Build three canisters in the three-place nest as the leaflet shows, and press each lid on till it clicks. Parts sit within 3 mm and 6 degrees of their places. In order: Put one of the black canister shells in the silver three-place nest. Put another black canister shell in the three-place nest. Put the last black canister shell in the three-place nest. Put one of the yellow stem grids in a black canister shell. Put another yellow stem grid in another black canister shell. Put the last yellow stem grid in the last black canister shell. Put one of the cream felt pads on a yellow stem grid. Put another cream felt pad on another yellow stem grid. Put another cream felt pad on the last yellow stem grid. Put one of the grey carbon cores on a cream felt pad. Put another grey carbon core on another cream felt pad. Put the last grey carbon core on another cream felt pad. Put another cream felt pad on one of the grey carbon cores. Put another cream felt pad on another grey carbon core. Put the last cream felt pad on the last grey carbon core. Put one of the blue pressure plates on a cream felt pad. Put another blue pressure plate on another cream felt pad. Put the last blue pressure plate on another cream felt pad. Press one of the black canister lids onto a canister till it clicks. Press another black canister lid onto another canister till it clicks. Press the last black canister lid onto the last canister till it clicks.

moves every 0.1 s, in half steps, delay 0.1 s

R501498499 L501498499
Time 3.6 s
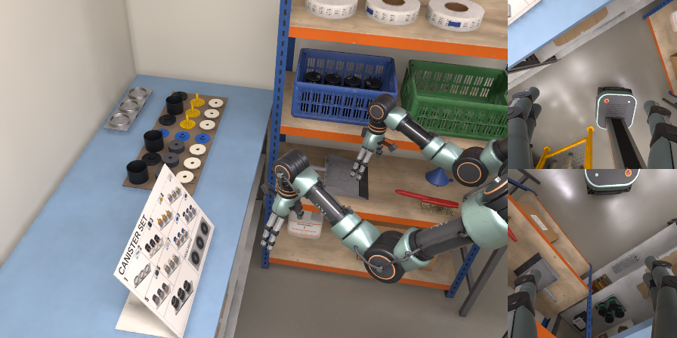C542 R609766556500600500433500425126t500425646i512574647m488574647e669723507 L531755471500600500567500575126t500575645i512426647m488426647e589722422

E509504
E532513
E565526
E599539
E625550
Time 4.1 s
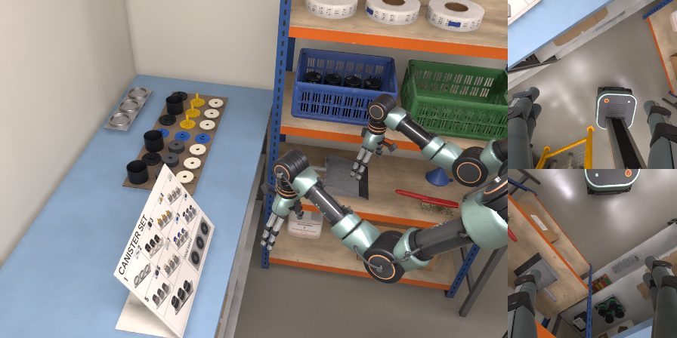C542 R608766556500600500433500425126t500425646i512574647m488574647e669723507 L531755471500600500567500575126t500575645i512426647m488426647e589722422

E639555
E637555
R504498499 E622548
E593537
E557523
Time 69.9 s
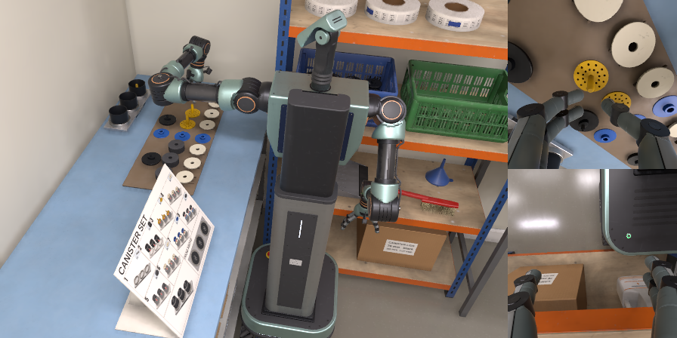C542 R631890595500600501401500517126t500425646i512574647m488574647e621790528 L444786684483598487562500422022t500520646i512481646m488481646e428735617

L501534499t500494500m500505500
L503526500t500494500i500505500m500505500
L501516499t500495500i500505500m500505500
L501506499t500494500i500505500m500505500
Lt500494500i500505500m500505500
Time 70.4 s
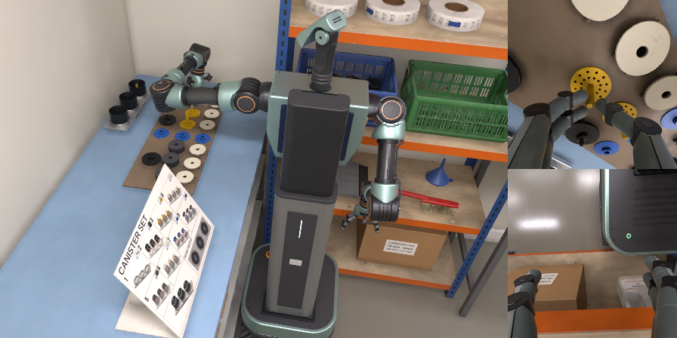C542 R631890595500600501401500517126t500425646i512574647m488574647e621790528 L444795685484598487562500422008t500512646i512487647m488488647e429741617

L501498499t500499500i500500499m500505500
Li500500499m500505500
Lt500496498i500503499m500501499
Lt500495498
hold
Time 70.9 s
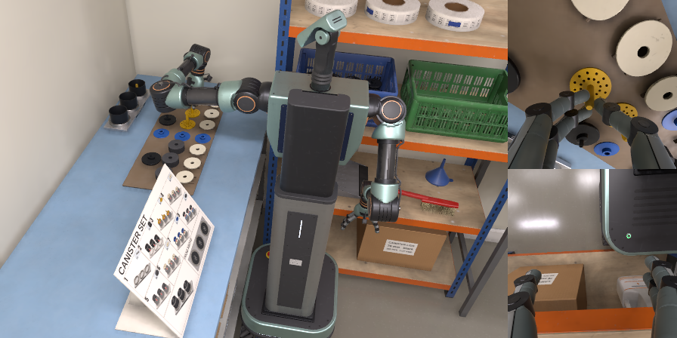C542 R631890595500600501401500517126t500425646i512574647m488574647e621790528 L444795685484598487562500422002t500510646i512489647m488492647e429741617

hold
Lm500501500
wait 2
L497486503
L491474508500502500500
L473468518503508500500
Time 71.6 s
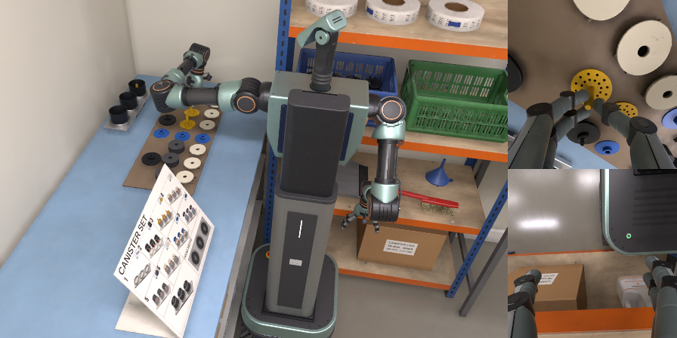C542 R631890595500600501401500517126t500425646i512574647m488574647e621790528 L444793685484598487562500421002t500508646i512488647m488491647e429742617

L453468529506512497500
L433466534506516497500
L420466535507520499500
L412466532507524502500
L403464529506524503500
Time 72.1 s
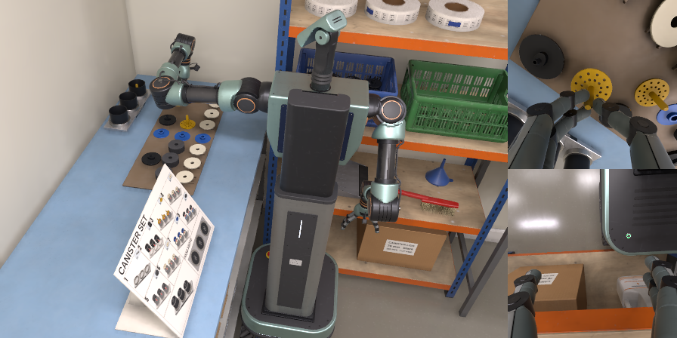C542 R631890595500600501401500517126t500425646i512574647m488574647e621790528 L430786693484599493552502415002t500508646i512488647m488491647e429739619

L403466521501522504500
L401470515499522504500
L397470505496524501500
L400472497494522500500
L400472488496522499500
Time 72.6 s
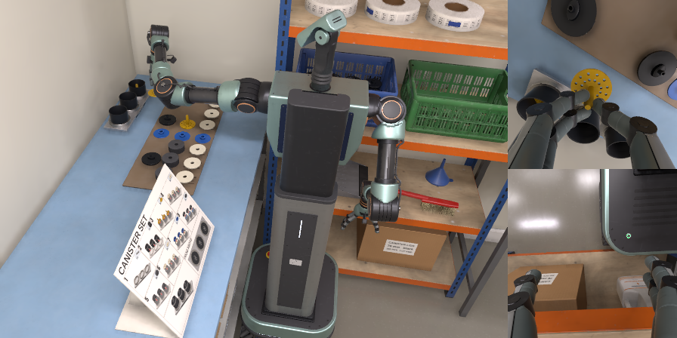C542 R631890595500600501401500517126t500425646i512574647m488574647e621790528 L400777698483599497531503405002t500508646i512488647m488491647e432743626

L403476483497522500500
L410480476499520501500
L424484473499518501500
L444490476499514501500
L462496481500508503500
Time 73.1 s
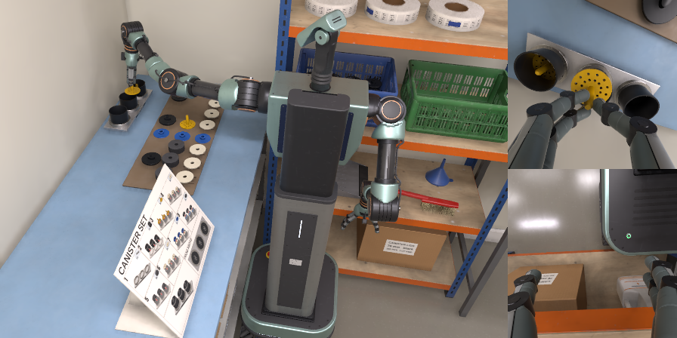C542 R631890595500600501401500517126t500425646i512574647m488574647e621790528 L377773692485599498514500401002t500508646i512488647m488491647e436739636

L482498490500504503500
L494498494
hold
hold
hold
hold
